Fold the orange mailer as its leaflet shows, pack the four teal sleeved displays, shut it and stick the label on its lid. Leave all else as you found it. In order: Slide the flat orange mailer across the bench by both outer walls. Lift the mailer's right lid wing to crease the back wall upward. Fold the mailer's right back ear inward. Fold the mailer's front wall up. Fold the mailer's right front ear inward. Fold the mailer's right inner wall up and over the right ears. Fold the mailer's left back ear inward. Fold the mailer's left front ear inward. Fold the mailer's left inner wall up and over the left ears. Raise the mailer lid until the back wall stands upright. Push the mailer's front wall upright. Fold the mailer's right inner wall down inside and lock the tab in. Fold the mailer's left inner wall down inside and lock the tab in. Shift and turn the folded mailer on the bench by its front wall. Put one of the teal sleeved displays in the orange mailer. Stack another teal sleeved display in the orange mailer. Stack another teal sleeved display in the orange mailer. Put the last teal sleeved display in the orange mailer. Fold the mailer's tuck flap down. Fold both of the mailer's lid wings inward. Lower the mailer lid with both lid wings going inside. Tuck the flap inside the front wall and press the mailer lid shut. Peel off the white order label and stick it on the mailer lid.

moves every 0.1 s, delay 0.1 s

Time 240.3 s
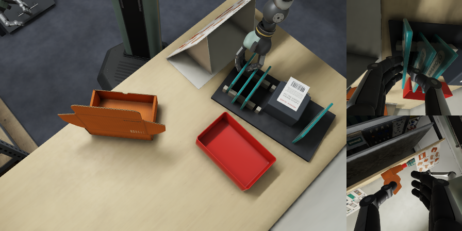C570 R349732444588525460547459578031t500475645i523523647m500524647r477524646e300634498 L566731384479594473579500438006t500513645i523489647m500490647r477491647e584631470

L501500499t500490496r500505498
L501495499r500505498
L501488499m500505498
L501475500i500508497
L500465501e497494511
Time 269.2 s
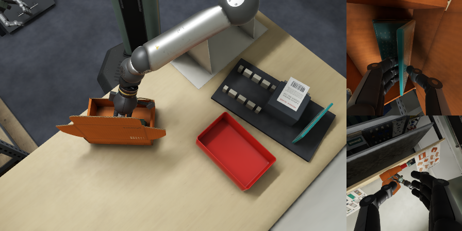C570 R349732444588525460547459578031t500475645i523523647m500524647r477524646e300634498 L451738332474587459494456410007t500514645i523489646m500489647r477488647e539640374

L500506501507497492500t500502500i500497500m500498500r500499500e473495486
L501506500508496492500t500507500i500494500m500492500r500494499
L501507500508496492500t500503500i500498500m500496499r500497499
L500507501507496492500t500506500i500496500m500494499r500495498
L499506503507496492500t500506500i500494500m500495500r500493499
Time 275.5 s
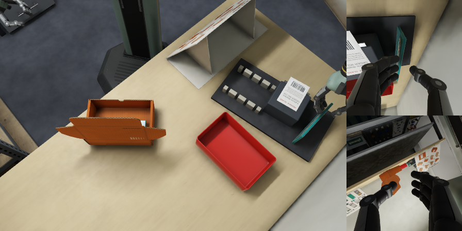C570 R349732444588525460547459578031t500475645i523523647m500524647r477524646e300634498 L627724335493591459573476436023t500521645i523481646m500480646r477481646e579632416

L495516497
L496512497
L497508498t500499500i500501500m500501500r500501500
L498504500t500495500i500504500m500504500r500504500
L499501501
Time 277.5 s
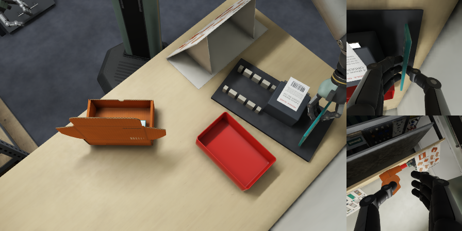C570 R349732444588525460547459578031t500475645i523523647m500524647r477524646e300634498 L624723334494591458573476436004t500510644i523488646m500488646r477488646e581630419

L493453506
L495459506
L496470504
L498484502
hold
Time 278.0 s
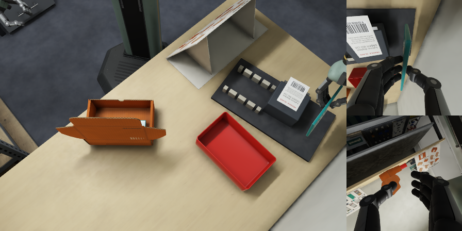C570 R349732444588525460547459578031t500475645i523523647m500524647r477524646e300634498 L622704336494591458573476436004t500510644i523489646m500488647r477488647e583627426

hold
hold
hold
hold
L499499501
L498498501
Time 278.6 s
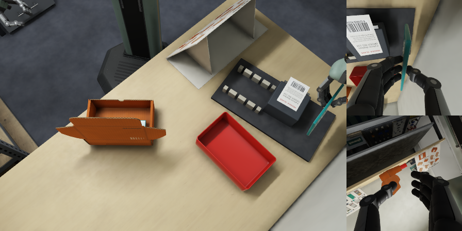C570 R349732444588525460547459578031t500475645i523523647m500524647r477524646e300634498 L622705336494591458573476436004t500510644i523489646m500488647r477488647e583627425

hold
hold
hold
L487499501499504500500
L472500501498509499500
L460500502496512498500
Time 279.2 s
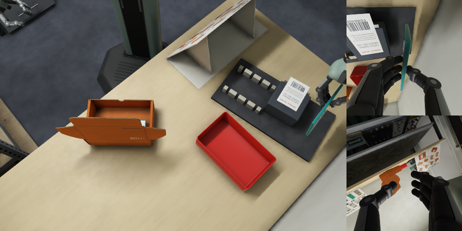C570 R349732444588525460547459578031t500475645i523523647m500524647r477524646e300634498 L618705336492590458570475433004t500510644i523489646m500488647r477488647e584626430

L452500502495514498500
L449500502495516498500t500493497m500506497
L448500501496517498500
L448500500496516498500e501503513
L449501500495516498500
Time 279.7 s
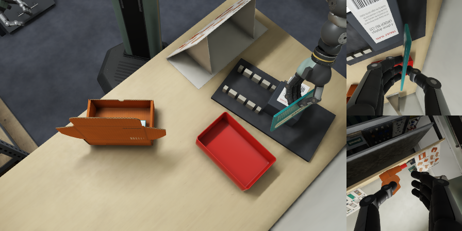C570 R349732444588525460547459578031t500475645i523523647m500524647r477524646e300634498 L592705337484587454548467419004t500511644i523489646m500489646r477489646e586626442

L449500501495516498500
L449501503495516498500
L450500501495516498500
L450500501496516498500
L449500500496516498500e499503494
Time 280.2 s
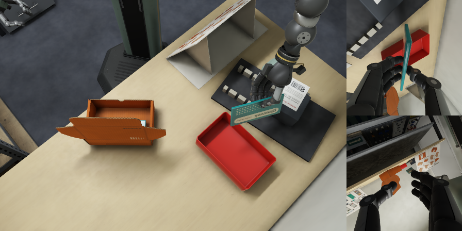C570 R349732444588525460547459578031t500475645i523523647m500524647r477524646e300634498 L563706337474584453521457412004t500511644i523489646m500489646r477489646e586626444

L449501501495516498500e500504494
L449501501496514499500e498501491
L450501502497510499500e499501487
L450501501498506499500
L449502501499502500500
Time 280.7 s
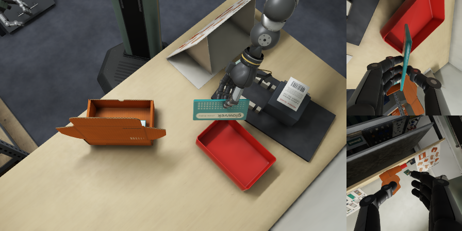C570 R349732444588525460547459578031t500475645i523523647m500524647r477524646e300634498 L535707338465582455498451413004t500511644i523489646m500489646r477489646e586627438

L449503502
L450502502
L450502502
L449502502
L449503502
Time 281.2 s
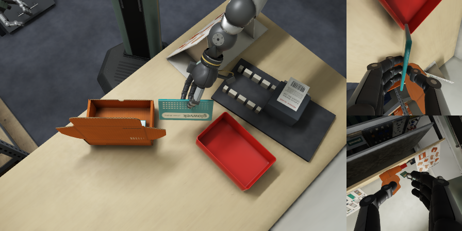C570 R349732444588525460547459578031t500475645i523523647m500524647r477524646e300634498 L507708340465582455497451413004t500511644i523489646m500489646r477489646e582628422

L449503502499500501500
L450502501
L449502502t500493498m500505498r500507497e475502455
L450502502e472503455
L451502501e468504456
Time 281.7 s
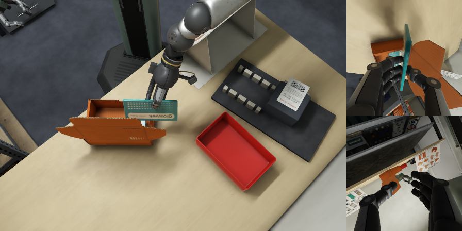C570 R349732444588525460547459578031t500475645i523523647m500524647r477524646e300634498 L479710341464581454498450413004t500511644i523489646m500489646r477489646e570630400

L451506500e464505456
L455508495499500500500
L468515487498500500500
L483523481497500500500
L495526484497500500500
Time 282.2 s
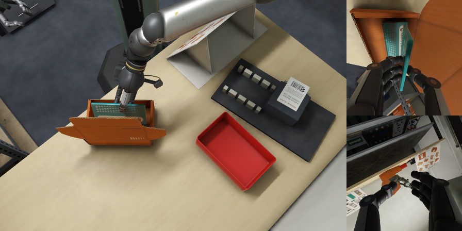C570 R349732444588525460547459578031t500475645i523523647m500524647r477524646e300634498 L456717337465581453498449414004t500511645i523489646m500489646r477489646e553635382

L500525490
L501523494
L501522496t500494498i500505498m500504499r500504498
L501521495501500498500t500498499i500502499m500501499r500502499
L501520494504499496500t500501500i500499500m500499500r500499500e484504489
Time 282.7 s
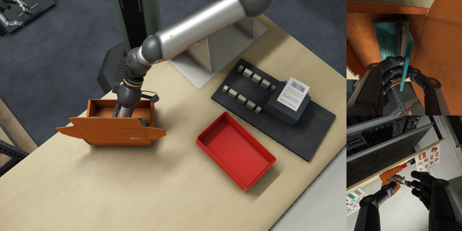C570 R349732444588525460547459578031t500475645i523523647m500524647r477524646e300634498 L455730332465580452498448415005t500511645i523489646m500489646r477489646e550642381

L500515496506497494500e479500485
L500509498507496493500r500501500e476497484
L499506500507496492500i500499500r500501499e475497484
L500506501508497492500t500502500i500497500m500498500r500500499
L500506501508497492500t500508500i500494500m500494500r500496499
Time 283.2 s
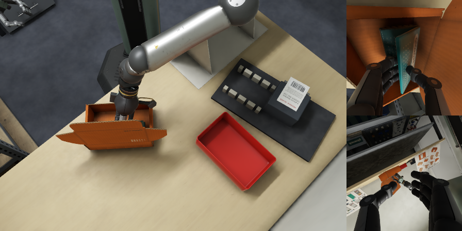C570 R349732444588525460547459578031t500475645i523523647m500524647r477524646e300634498 L454737331478589460496458409008t500513645i523487647m500486647r477485647e537641373

L500507500508496492500t500505500i500497500m500498499r500500499
L500508500508496492500t500508500i500496500m500496499r500498499
L499507502508496492500t500509500i500494500m500494500r500495499
L500505505507497492500t500514500i500491500m500490500r500490499
L501503508506498494500t500516500i500488500m500487500r500487499
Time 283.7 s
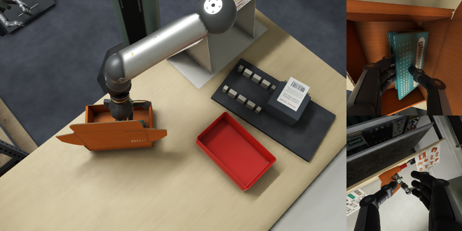C570 R349732444588525460547459578031t500475645i523523647m500524647r477524646e300634498 L454741331494596472497472404025t500521644i523480647m500479646r477479646e523641368

L501501505503499497500t500515499i500490499m500491500r500491500
L501500502501499499500t500505500i500495500m500497500r500498501
Lt500498500i500501500m500502500
Lt500495501
hold
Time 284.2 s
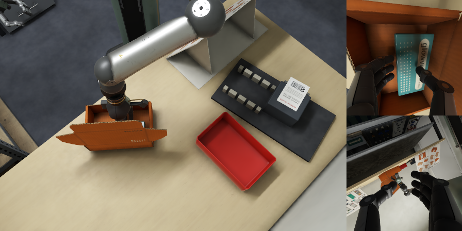C570 R349732444588525460547459578031t500475645i523523647m500524647r477524646e300634498 L454742333499597476497476403045t500533644i523471647m500471646r477471646e520641367

Lr500501500
Lt500498500
Lt500499500
L502500501
hold
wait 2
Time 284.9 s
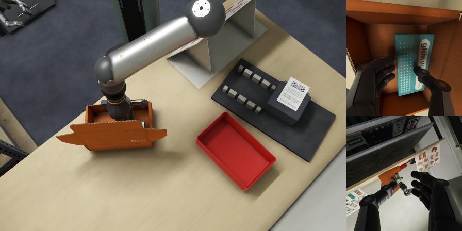C570 R349732444588525460547459578031t500475645i523523647m500524647r477524646e300634498 L454742333499597476497476403040t500530645i523472647m500472646r477472647e521641367

R505495493504501499500 L500499501500497500500
R510490485509503498500 L499498502500494500500t500498500i500501500m500501500r500501500
R513485478513505497500 L499489502500494500500t500497499
R515483473516505496500 L501480502t500493498i500504499m500503499r500504499
R517482472517505495500 L502474503t500498500i500502500m500502500r500502500
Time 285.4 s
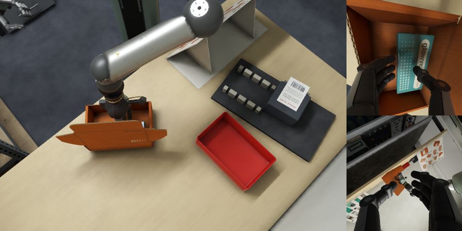C570 R355726433587528460549440564031t500475645i523523647m500524647r477524646e300630497 L454736334501597476504476403035t500526644i523474646m500473646r477474646e520640367

R517481471517506495500 L504473508501499500500t500496500i500502500m500502500r500502500e505479498
R517481471517506495500 L510479518503499500500t500501501m500500501e510478500
R517482472517506495500 L515486528505500501500m500501500e514480503
R517482472517506496500 L517491533506500501500e514482504
R517482472517506496500 L516494531505500500500e514489504
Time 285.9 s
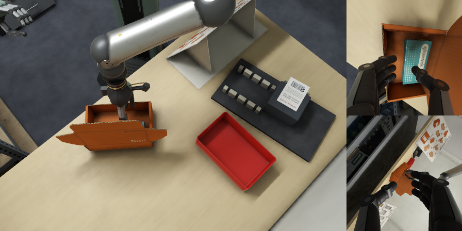C570 R363717417585533459548419535031t500475645i523523647m500524647r477524646e300629497 L460728346500599483505483402034t500526645i523475646m500475646r477475646e526629367

R516481471517505495500 L512501523504500500500m500501500e511500504
R516482471517505495500 L507510513503500500500t500499500i500501500r500501500e506506502
R517482470517506496500 L504514506t500495500i500505500m500504500r500504500e500506500
R517483471517506496500 L502514503
R517483471517506495500 L501511501m500504500r500504500
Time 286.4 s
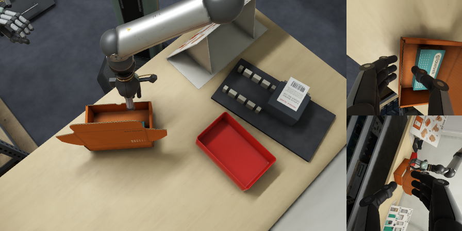C570 R370708402584537461542410505031t500475645i523523647m500524647r477524646e299634493 L463733351501599486505486401028t500523645i523478646m500477646r477478646e529631368

R517483471517506495500 L501511501t500496499m500502500r500502500
R517484471517506495500 L501510500t500499500m500500501
R517485471517506496500 L501508501t500498500m500501500
R517486471517505496500 L501505501t500494498i500503499m500503499r500503499
R517486471517505495500 Lt500498500i500503500m500503500r500502500
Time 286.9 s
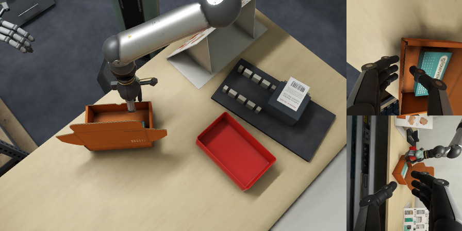C570 R379701385584541465532410471031t500475645i523523647m500524647r477524646e300645482 L463738351501599486505486401022t500520644i523480646m500480646r477480646e528634368

R517487472517506495500 L500501500t500496500i500504500m500504500r500504500
R516487472517506496500 L500501501t500498501i500503501m500504501r500503501
R516488473517506496500 L501501501t500497501i500504500m500504500r500504500
R517489472517506496500 L501501501t500496500i500504500m500505500r500504500
R517490472517506496500 Lt500496500i500505500m500505500r500505500
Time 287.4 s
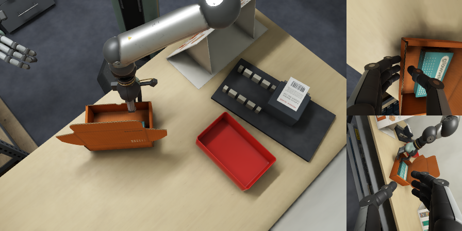C570 R388694367585544469517423438031t500475645i523523647m500524647r477524646e304655465 L463739351501599486505486401011t500515645i523486646m500486647r477486646e528634368

R517490471517506495500 L501500501t500495500i500505500m500505500r500504500
R517490471517506495500 Li500505500m500505500r500505500
R517490472517506496500 Lt500496500i500499500m500506500r500505500
R516491472517506496500 L501499501500502500500t500496500i500498500m500501500r500505500
R516491472517506496500 L500499501500504500500t500496500r500505500
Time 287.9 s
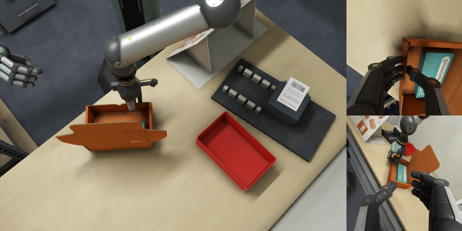C570 R395690352586544474503444417031t500475645i523523647m500524647r477524646e313660444 L463739351501599486504486401002t500510645i523488647m500491647r477491647e528634368

R517491472517506496500 L500500501500506500500t500498499i500503499m500503499r500501499
R517491472517506496500 L500500502500507500500t500492496i500507498m500508497r500504498
R516491472517506495500 L500499503500508500500t500486492i500510496m500510496r500507496
R516491472516506495500 L500499503500508500500t500485492r500507497
R516491472516506496500 L500499502500508500500t500484492i500509497m500509497
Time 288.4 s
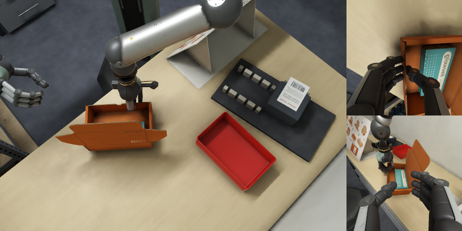C570 R404685336588543478489474404031t500475645i523523647m500524647r477524646e325658425 L463739352499599486491486401000t500509644i523489646m500492646r477495645e529634369

R516491473516506496500 L500499502500508501500t500485492
R513493479513505497500 L500499502500506501500i500511496r500503498
R509495486510503498500 L500499502500504500500m500509496r500502499
R504496493505502499500 L499499502499503500500
L499499502
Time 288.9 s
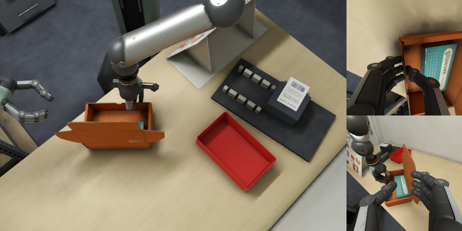C570 R410682325589543481481496402031t500475645i523523647m500524647r477524646e335653413 L463739352497599487482486403000t500509644i523489647m500493647r477496645e530634369

hold
hold
L500499501
hold
hold
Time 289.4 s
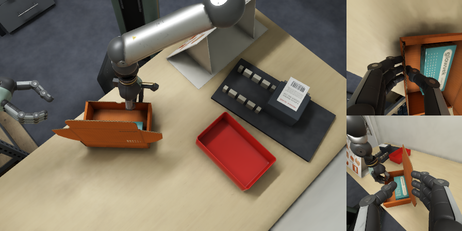C570 R409682325588543481481496402031t500475645i523523647m500524647r477524646e335654413 L463739352497599486481486403000t500509644i523489646m500492647r477495645e530634369

R499500502
hold
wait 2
L503499501500501500500
L505499502
L508499503500501500500
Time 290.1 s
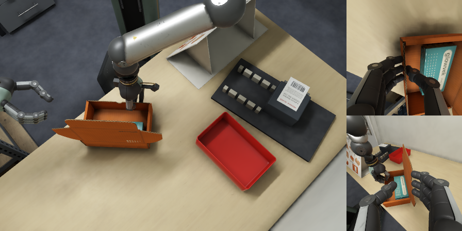C570 R409682325588543481481496402031t500475645i523523647m500524647r477524646e335654413 L464739352497599487481486403000t500509644i523490646m500493647r477495645e531634369

L509499503500502500500
L509499502
L506499502
hold
hold
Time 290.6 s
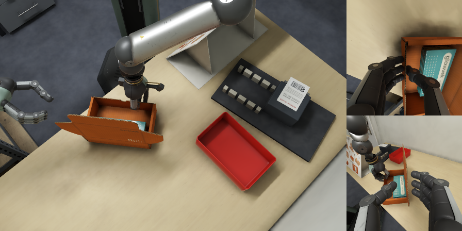C570 R409682325588543481481496402031t500475645i523523647m500524647r477524646e335654414 L467739353497599487479486403000t500509644i523491646m500493647r477494645e535633371

L500499501
hold
R501499502t500501500i500499500m500499500r500499500
R507500500500499500500t500503500i500498500m500498500
R514503498t500501500i500499500m500499500
R521505496500498500500t500503500i500498500m500498500r500498500
R525506495500497500500t500501500r500499500e520494485
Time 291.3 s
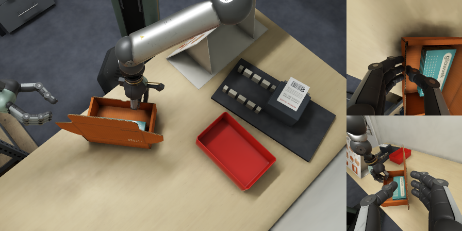C570 R414684324589542483483496402028t500476645i523522647m500522647r477523646e338653411 L467739353497599487479486403000t500509644i523491646m500493647r477494645e535633371

R527506495500497500500t500503500i500496500m500496500r500496500e521492484
R525507495500498500500t500504499i500497500r500498500
R522507497500499500500t500501500i500499500m500499500r500499500
R518507499i500499500m500499500
R515506500t500507498i500496499m500496499r500496499
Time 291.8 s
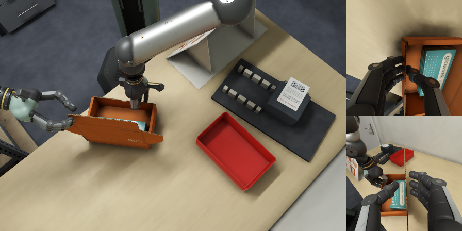C570 R428689320589542486486496401022t500479644i523519646m500519647r477520646e348652405 L467739353497599487479486403000t500509644i523491646m500493647r477494645e535633371

R513505500t500500501i500499500m500499500r500499500
R508502501t500503501i500496500m500496500r500496500
R503501502t500502501i500496500m500496500r500496500
R501500502t500504500i500496500r500496500
Rt500505500i500496500m500495500r500496500
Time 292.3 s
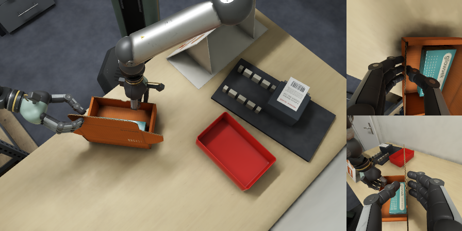C570 R431690320589542486486496401014t500483645i523514646m500514646r477515646e350654404 L467739353497599487479486403000t500509644i523491646m500493647r477494645e535633371

R501499501t500505500i500496500m500496500r500496500
Rt500504500i500496500m500496500r500496500
R501499502t500505500i500495500m500495500r500496500
Rt500505500i500496500r500496500
Ri500495500m500495500r500496500
